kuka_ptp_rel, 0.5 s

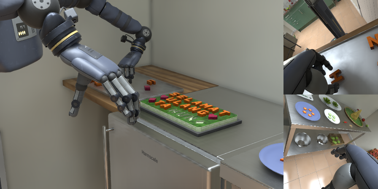R joints -6 104 2 122 75 -49 43, 473 -386 252, 0 0 -100, 100 0 0, 96, tips 15 -12 123, 21 106 124, 4 106 125, -13 107 122, -28 104 102. L joints 30 88 -65 72 125 -86 -145, 269 574 37, 0 0 -100, 46 89 0, 20, tips 15 -22 124, 15 -71 125, 6 -43 74, -10 -40 66, -21 -39 59. Torso joints 773. Base. Camera 696 -1068 510, -20 93 -30, 98 21 -2

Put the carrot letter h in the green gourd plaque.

L: PTP_REL {A1 -0.58, A2 -1.27, A3 -0.31, A4 -1.20, A5 -0.19, A6 0.82, A7 -0.63}
L: GRIP(21.8)
L: SET_thumb({thumb_x -0.1, thumb_y -0.3, thumb_z 1.0})
